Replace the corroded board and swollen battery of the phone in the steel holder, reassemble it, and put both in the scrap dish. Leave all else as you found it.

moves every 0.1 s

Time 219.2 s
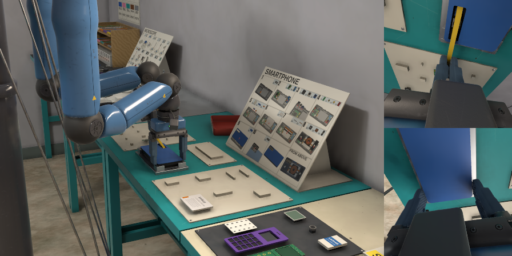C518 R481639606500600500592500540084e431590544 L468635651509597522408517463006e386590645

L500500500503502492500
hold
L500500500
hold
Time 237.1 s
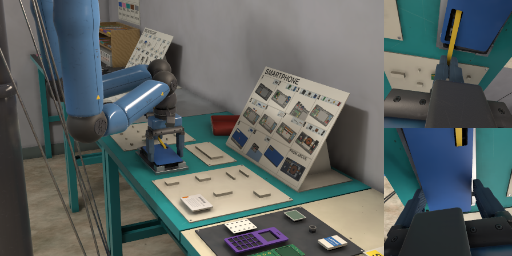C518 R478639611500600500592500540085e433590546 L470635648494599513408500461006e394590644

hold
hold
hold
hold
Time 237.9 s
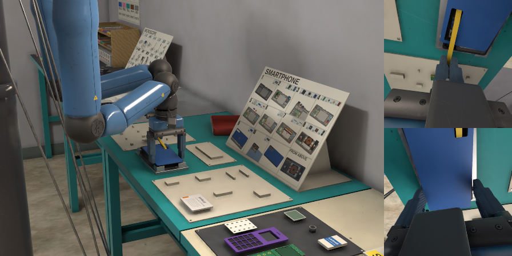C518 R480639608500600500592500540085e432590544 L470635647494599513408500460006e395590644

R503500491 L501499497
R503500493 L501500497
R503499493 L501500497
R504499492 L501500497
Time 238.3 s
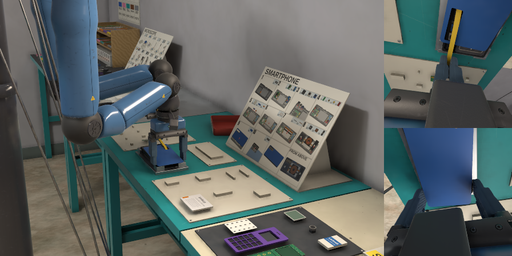C518 R481639604500600500592500540085e431590543 L471635646494599513408500460006e396590644

R505500490
R505500488
R504500488
R503500490
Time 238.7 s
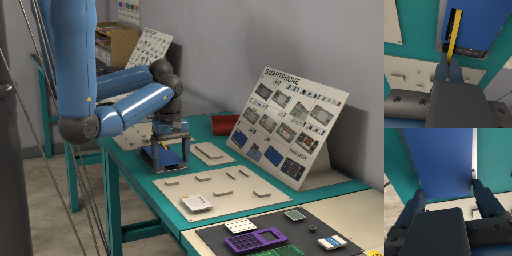C518 R483639599500600500592500540085e429590541 L471635645494599513408500460006e396590644

R503500494
hold
hold
hold
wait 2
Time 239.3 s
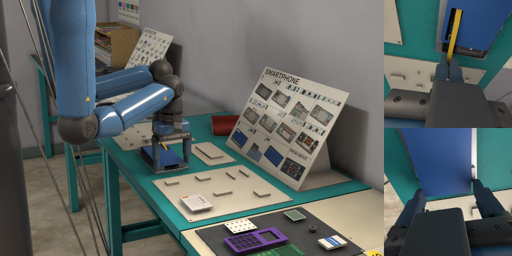C518 R484639598500600500592500540085e428590541 L471635645494599513408500460006e396590644

R499499500500500501495
hold
R500500500
hold
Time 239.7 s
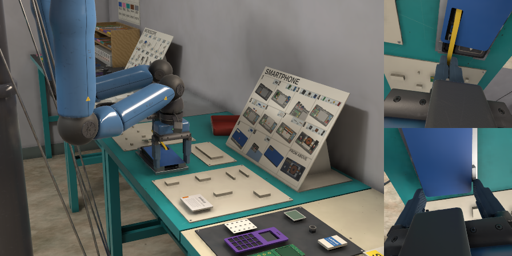C518 R483639598499600500592501540081e429590541 L471635645494599513408500460006e396590644

hold
R500499500500500499495
hold
R500500500500500500495
hold
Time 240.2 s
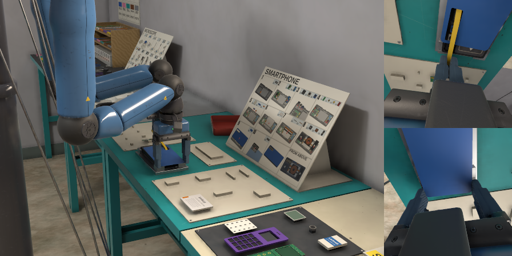C518 R484639598500600500592500540079e428590541 L471635645494599513408500460006e396590644

R500500500500500500504
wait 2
L498499504
R500499500 L497499509
L496497511
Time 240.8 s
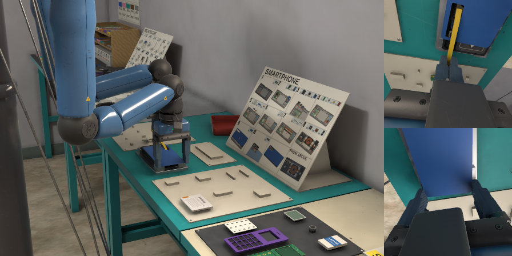C518 R484639598500600500592500540079e428590541 L470634647494599513408500460006e395590644

R500499500 L495494513
R500498500 L492490518
R500496500 L489488524
R500492500 L488490528
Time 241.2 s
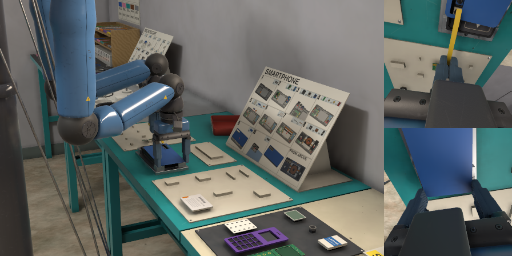C518 R484638598500600500592500540079e429590541 L467631655494599512408500460006e392590645

R500490500 L488493529
R500493500 L490496523
L493499515
L497500507
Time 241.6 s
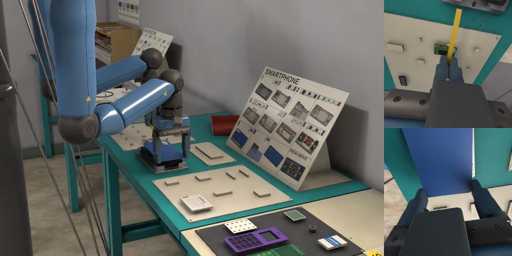C518 R484635598500600500592500540079e429590542 L462629665494599512408500460006e389590645

hold
hold
R504497503
R511495507
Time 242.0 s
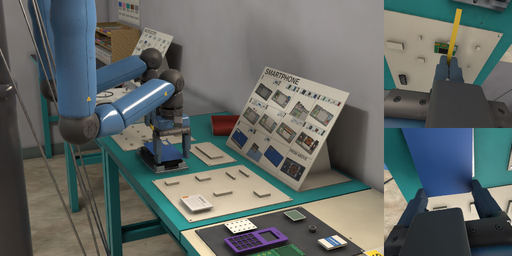C518 R484635599500600500592500540079e430590542 L462629665494599513408500460006e389590645

R523496513
R533499520
R539500523499499500500
R542500524
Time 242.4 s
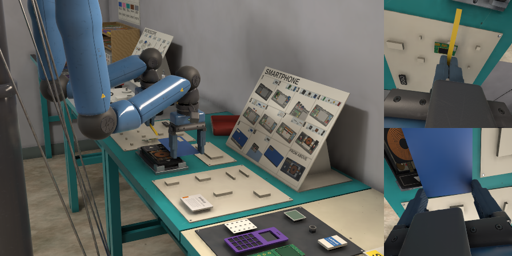C518 R497634607500600499591501541079e441590553 L462629665494599513408500460006e389590645

R542500524
R541503524500499500500
R537510522
R532516519500499499500
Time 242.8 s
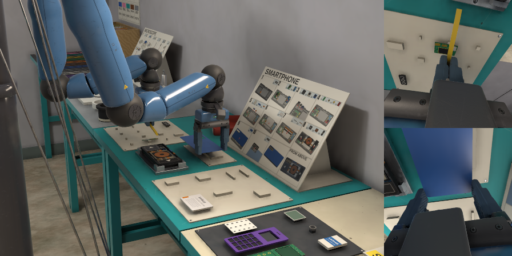C518 R515636617499600498591502542079e456585566 L462629665494599513408500460006e389590645

R520517511
R508515504500500499500
R501510501
R499505500
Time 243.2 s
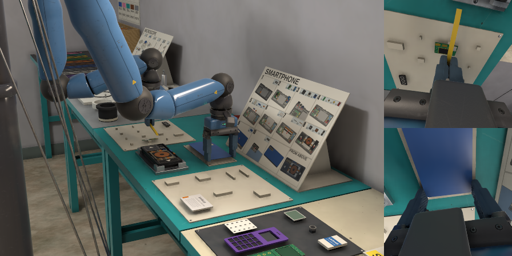C518 R521643620500600498591501542079e460583569 L462629665494599513408500460006e389590645

hold
hold
hold
R500500500500500500510
R500500500500500500508
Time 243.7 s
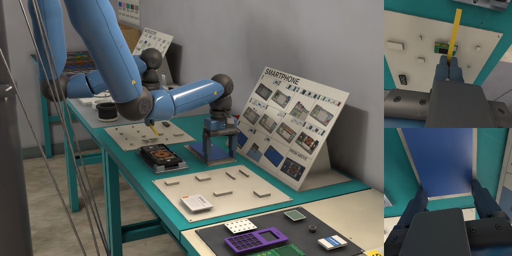C518 R521643620500600498591501542082e460583569 L462629665494599513408500460006e389590645

hold
hold
R500498500 L501501497
R500496500 L503503491
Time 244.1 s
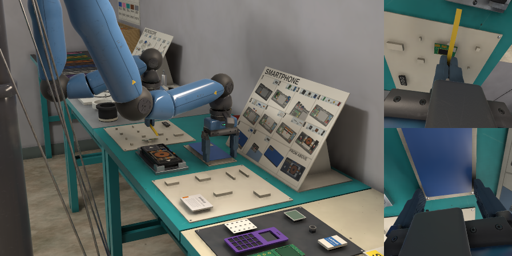C518 R521643620500600498591501542087e460583569 L463629664494599513408500460006e389590645

R500493500 L507505481499500499500
R500491500 L512508469
R500492500 L515508461498500499500
R499496499 L517505457
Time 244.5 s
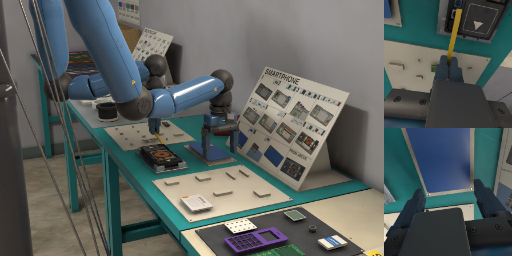C518 R521640620500600498591501542087e460583569 L468632650495599511408500460006e392590645

L517503457497500499500
L516501458497500499500
L513501465
L508503477
